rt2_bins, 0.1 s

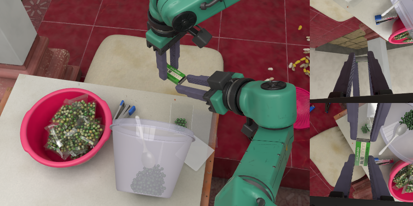R 438 -311 578, -2 1 -100, 56 83 0, 27. L 394 -281 571, 68 -47 -56, 56 83 -1, 25. Camera 367 147 1198, 12 -50 -85, -99 -16 -4

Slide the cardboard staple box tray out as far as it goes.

0 128 128 128 128 128 128 175 127 129 128 128 128 128 184
